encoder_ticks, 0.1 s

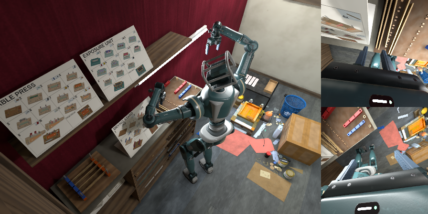R joints 163 36 -130 85 -38 108 -143, 372 -238 498, 0 0 -100, 0 -100 0, 110. L joints 79 79 -67 130 -85 101 68, 330 319 194, 0 1 -100, 31 -95 -1, 38. Torso joints 428. Base. Camera -643 914 1430, 57 -35 -74, -54 -84 -1
3898,2452,574,3011,1617,3276,420,110,2945,2951,1285,3522,1086,3196,2824,38,428,0,0,2048

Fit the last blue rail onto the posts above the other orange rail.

3898,2452,574,3010,1617,3276,419,110,2945,2932,1286,3521,1084,3199,2825,38,428,0,0,2048
